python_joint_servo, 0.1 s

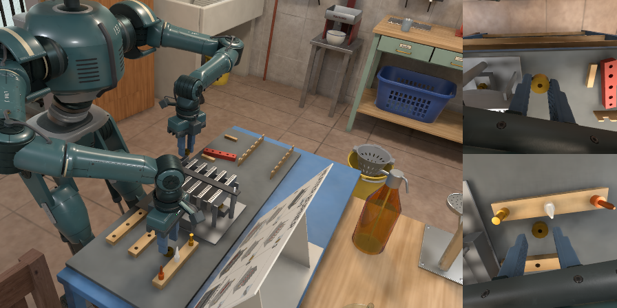R joints 86 41 -102 85 -92 75 -141, 516 -227 55, 0 0 -100, 10 -100 0, 37. L joints 81 31 -93 117 -100 87 72, 360 74 96, 0 0 -100, 25 97 0, 24. Torso joints 389. Base. Camera 901 -760 759, -35 75 -56, 87 48 10
right.servo_j([1.495, 0.716, -1.779, 1.485, -1.605, 1.304, -2.459])
right.gripper.move(0.037)
left.servo_j([1.421, 0.542, -1.615, 2.046, -1.739, 1.522, 1.256])
left.gripper.move(0.024)
torso.move(0.389)
base.move(0.000, 0.000, 0.000)

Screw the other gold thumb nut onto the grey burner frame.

left.servo_j([1.435, 0.509, -1.583, 2.037, -1.712, 1.553, 1.433])
left.gripper.move(0.000)
